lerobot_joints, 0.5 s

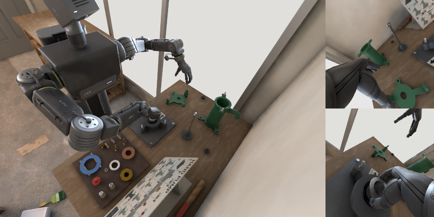R joints 89 -1 -117 104 55 -32 41, 328 177 74, 0 0 -100, 11 99 0, 38, tips 13 13 104, 20 66 105, 5 61 105, -9 36 47, -19 35 43. L joints -53 47 70 134 76 -76 3, 294 457 205, 0 0 -100, -100 0 0, 81, tips 13 10 103, 18 -89 104, 3 -89 105, -11 -90 102, -24 -88 86. Torso joints 720. Base. Camera 717 -216 839, -40 50 -77, 71 70 7
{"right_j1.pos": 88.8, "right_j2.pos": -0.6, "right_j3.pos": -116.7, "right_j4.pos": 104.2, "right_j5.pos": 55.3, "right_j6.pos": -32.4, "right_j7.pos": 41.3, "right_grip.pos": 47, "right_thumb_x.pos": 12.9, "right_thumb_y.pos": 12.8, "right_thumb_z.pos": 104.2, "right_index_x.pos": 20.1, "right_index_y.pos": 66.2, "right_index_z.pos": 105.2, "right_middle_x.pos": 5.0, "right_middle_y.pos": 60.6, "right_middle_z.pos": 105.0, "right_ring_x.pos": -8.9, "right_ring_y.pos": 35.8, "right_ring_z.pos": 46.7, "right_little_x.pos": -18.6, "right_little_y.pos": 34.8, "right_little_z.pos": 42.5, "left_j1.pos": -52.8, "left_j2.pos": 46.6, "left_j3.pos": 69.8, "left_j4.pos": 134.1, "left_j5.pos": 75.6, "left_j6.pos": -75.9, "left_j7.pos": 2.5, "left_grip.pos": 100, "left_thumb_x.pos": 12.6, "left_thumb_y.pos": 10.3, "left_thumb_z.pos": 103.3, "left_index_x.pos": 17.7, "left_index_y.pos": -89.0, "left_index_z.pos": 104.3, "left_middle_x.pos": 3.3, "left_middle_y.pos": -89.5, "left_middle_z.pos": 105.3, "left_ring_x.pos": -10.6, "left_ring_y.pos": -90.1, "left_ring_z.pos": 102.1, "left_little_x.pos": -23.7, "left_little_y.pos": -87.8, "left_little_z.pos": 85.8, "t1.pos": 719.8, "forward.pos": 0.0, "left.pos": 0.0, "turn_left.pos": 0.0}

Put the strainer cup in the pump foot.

{"right_j1.pos": 88.6, "right_j2.pos": -0.5, "right_j3.pos": -116.8, "right_j4.pos": 104.2, "right_j5.pos": 54.7, "right_j6.pos": -32.5, "right_j7.pos": 41.6, "right_grip.pos": 31, "right_thumb_x.pos": 12.9, "right_thumb_y.pos": 13.8, "right_thumb_z.pos": 104.2, "right_index_x.pos": 20.1, "right_index_y.pos": 66.2, "right_index_z.pos": 106.2, "right_middle_x.pos": 5.0, "right_middle_y.pos": 59.6, "right_middle_z.pos": 105.0, "right_ring_x.pos": -9.1, "right_ring_y.pos": 36.0, "right_ring_z.pos": 46.4, "right_little_x.pos": -18.3, "right_little_y.pos": 34.7, "right_little_z.pos": 42.5, "left_j1.pos": -52.8, "left_j2.pos": 46.6, "left_j3.pos": 69.8, "left_j4.pos": 134.1, "left_j5.pos": 75.7, "left_j6.pos": -75.9, "left_j7.pos": 2.5, "left_grip.pos": 100, "left_thumb_x.pos": 12.6, "left_thumb_y.pos": 10.3, "left_thumb_z.pos": 103.3, "left_index_x.pos": 17.7, "left_index_y.pos": -89.0, "left_index_z.pos": 104.3, "left_middle_x.pos": 3.3, "left_middle_y.pos": -89.5, "left_middle_z.pos": 105.3, "left_ring_x.pos": -10.6, "left_ring_y.pos": -90.1, "left_ring_z.pos": 102.1, "left_little_x.pos": -23.7, "left_little_y.pos": -87.8, "left_little_z.pos": 85.8, "t1.pos": 719.3, "forward.pos": 0.0, "left.pos": 0.0, "turn_left.pos": 0.0}
